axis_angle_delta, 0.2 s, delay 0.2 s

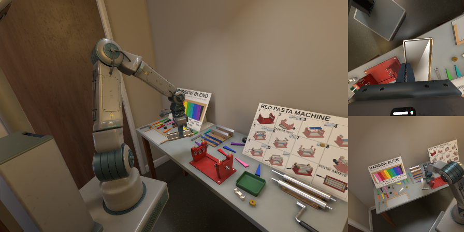R 444 -90 936, 0 0 -100, 78 63 0, 2. Base. Camera -248 -415 1371, 82 42 -38, 40 -91 -13

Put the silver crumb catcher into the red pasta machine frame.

position: -9.3 -5.1 0.6; rotation: 0.01 0.00 -1.00 39.9; gripper: 0.0
base: 0.0 0.0 0.0
